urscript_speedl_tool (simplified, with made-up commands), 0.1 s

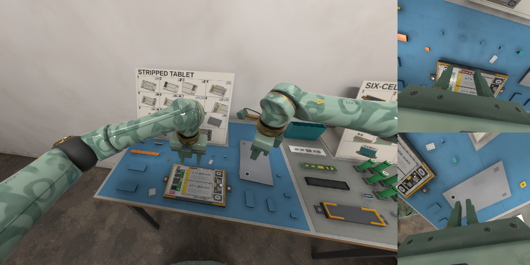R 196 381 274, 0 100 1, 49 -1 87, 12. L -30 415 274, 0 100 0, 99 0 -15, 49. Base. Head 0 45. Camera 1290, 0 71 71, 100 0 0

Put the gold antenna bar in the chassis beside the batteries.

right: speedl(in_tool([0.000, 0.000, 0.000, 0.00, 0.00, 0.00]), a=5)
right: rq_move(227)
left: speedl(in_tool([0.099, -0.206, -0.054, 0.00, 0.00, 0.00]), a=5)
left: rq_move(141)
set_base([0.000, 0.000, 0.00])
set_head([0.00, 0.00])
